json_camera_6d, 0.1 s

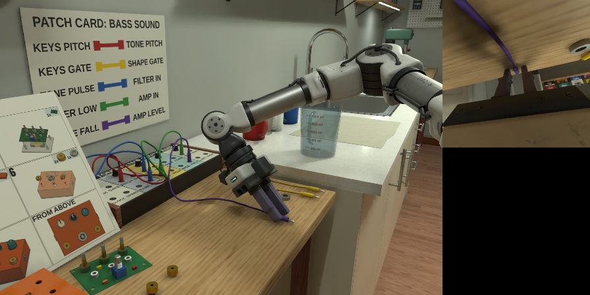R 120 135 753, 57 80 -19, 60 -25 76, 22. Base. Camera 342, 0 -95 -30
{"arm": {"position": [0.120, 0.135, 0.753], "rotation": [-0.562, 0.552, 0.616, 0.595, -0.247, 0.765], "gripper": 0.022}, "base": [0.000, 0.000, 0.000]}

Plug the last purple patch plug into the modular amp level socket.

{"arm": {"position": [0.120, 0.137, 0.754], "rotation": [-0.562, 0.551, 0.617, 0.596, -0.247, 0.764], "gripper": 0.000}, "base": [0.000, 0.000, 0.000]}
